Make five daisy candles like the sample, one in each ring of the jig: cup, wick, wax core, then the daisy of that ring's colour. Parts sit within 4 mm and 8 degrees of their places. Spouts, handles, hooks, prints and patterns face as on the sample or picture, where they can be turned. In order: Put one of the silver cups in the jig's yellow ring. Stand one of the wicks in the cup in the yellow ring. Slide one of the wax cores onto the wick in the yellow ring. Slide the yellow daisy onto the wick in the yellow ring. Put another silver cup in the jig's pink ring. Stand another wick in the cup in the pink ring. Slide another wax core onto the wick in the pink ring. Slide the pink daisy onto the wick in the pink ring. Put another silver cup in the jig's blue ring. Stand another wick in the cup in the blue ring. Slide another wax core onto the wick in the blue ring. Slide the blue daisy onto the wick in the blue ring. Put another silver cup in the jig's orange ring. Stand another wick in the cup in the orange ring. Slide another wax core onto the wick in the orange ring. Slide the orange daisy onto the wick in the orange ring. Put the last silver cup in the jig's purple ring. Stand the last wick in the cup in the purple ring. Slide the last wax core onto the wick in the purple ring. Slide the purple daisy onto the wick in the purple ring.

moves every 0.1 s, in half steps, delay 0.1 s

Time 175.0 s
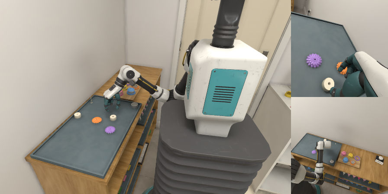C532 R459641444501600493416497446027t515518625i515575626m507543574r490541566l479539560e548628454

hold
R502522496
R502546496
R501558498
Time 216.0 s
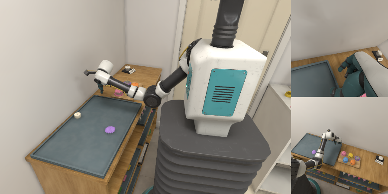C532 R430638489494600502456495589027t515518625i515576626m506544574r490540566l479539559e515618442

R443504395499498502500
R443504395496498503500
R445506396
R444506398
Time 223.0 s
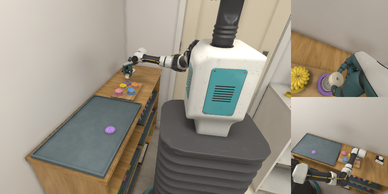C532 R468640558494600497417497555019t515522624i515570626m507544567r490542559l478541553e557590499

R502530496
R502534496
R502532496
R502524496
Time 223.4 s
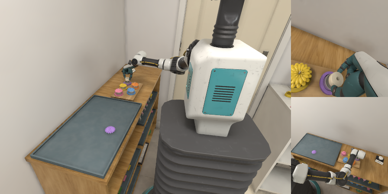C532 R468645558494600497417497555019t515522624i515570626m507544567r490542559l478541553e555593496

R502518496t500505500i501495499
Rt500502500i500498500
Rt500499500i500501500
Rt500497500i500503500
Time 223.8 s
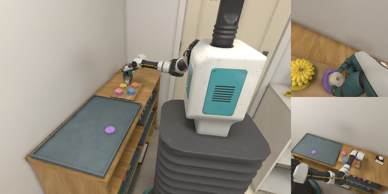C532 R468651558494600497417497555020t515522624i515570626m507544567r490542559l478541553e553596495

Rt500495500i500505500
hold
Rt500499500i500503500m500500503r500500502l500499502
Rm500500505r500500503l500499504
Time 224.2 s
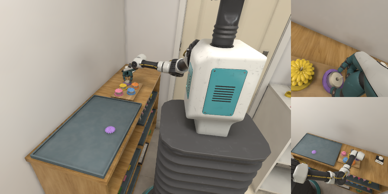C532 R468651558494600497417497555025t514518625i515574626m507544567r490542559l478541553e554596495

Rt501501500m500500506r500500504
Rl501499504
Rm500500503r500500502
Rr500500502
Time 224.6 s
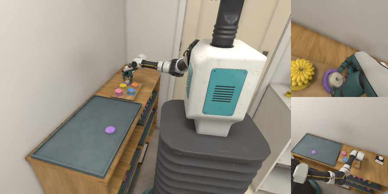C532 R468651558494600497417497555026t515518624i515576626m507543572r490542562l478540557e554596495

hold
Rr500499501
R500488496r500499501
R501474494500498500500
R496460473500492500500t500490500i500510500r500499501
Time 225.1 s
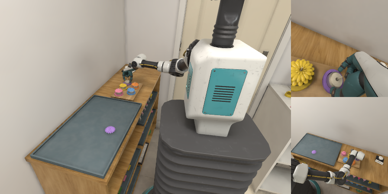C532 R468650558494600497417497555026t515518624i515576626m507543574r490541565l479539559e554595495

R489454443500484500500
R481462412500476500500r500500501
R479474395501470498500
R477486390501468498500
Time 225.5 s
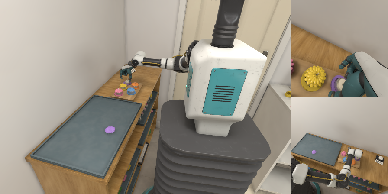C532 R466643548495600497411497546040t515509625i515585626m507543574r490540566l479539559e560591498

R480490389500466500500
R481490387500466500500
R481488387500466500500
R482492385500466500500
